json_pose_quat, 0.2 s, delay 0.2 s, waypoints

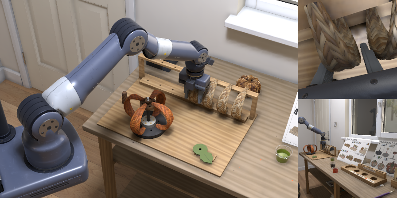R 663 117 820, 1 1 -100, 58 -82 0, 47. Base. Camera -55 -1100 2115, 29 67 -68, 91 -41 -2
{"arm": {"position": [0.663, 0.117, 0.820], "rotation": [0.003, -0.953, -0.303, -0.004], "gripper": 0.047}, "base": [0.000, 0.000, 0.000]}

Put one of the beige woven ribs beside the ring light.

{"arm": {"position": [0.662, 0.117, 0.820], "rotation": [0.000, -0.955, -0.297, -0.002], "gripper": 0.030}}
